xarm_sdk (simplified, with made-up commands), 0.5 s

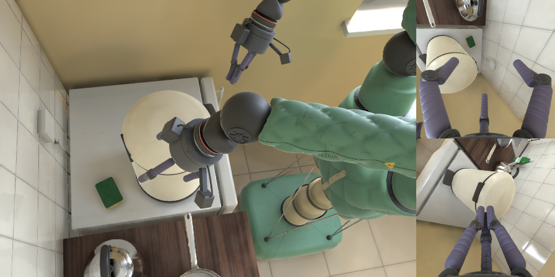R 489 -195 474, 43 45 -78, 9 84 54, 6. L 695 48 574, 53 -6 -85, 73 53 42, 102. Camera 698 272 1236, -14 -37 -92, -98 17 8
right.set_servo_cartesian([488.6, -195.4, 473.9, 145.5, 18.6, 161.5])
right.set_gripper_position(53)
left.set_servo_cartesian([695.4, 48.1, 574.3, 153.5, 19.0, 116.8])
left.set_gripper_position(850)

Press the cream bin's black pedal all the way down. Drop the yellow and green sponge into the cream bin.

right.set_servo_cartesian([471.9, -176.8, 443.5, 139.2, 20.7, 157.2])
right.set_gripper_position(68)
left.set_servo_cartesian([756.1, 29.3, 543.7, 139.7, 17.1, 90.5])
